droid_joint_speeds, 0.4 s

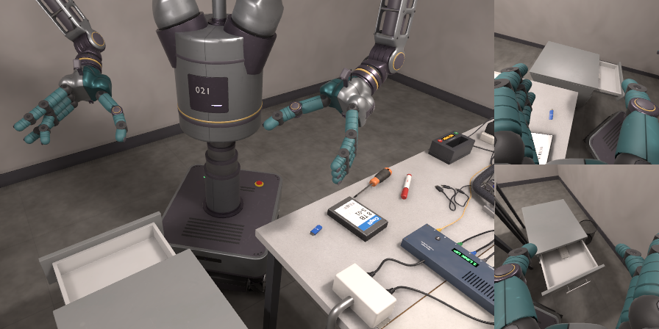R joints 53 44 8 147 -46 -58 50, 545 -274 469, 82 28 -50, 35 -94 4, 181, tips 0 -106 232, 37 161 210, 0 103 235, -37 161 210. L joints 50 32 -6 127 81 54 -74, 542 371 517, 67 -56 -49, -56 -81 16, 202, tips 0 120 232, 37 -117 234, 0 -117 234, -37 -117 234. Torso joints 189. Camera 1416 381 1052, -81 -15 -57, -19 98 1

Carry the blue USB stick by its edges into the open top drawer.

[-0.48, 0.06, 0.15, 0.00, 0.64, 0.28, -0.04, 0.24, 0.000, 0.020, 0.001, 0.000, 0.000, 0.000, 0.000, -0.041, 0.001, 0.000, 0.000, 0.000, 0.34, -0.13, -0.16, 0.27, 0.14, 0.19, -0.27, 0.00, 0.000, 0.000, 0.000, 0.000, 0.000, 0.000, 0.000, 0.000, 0.000, 0.000, 0.000, 0.000, 0.000]
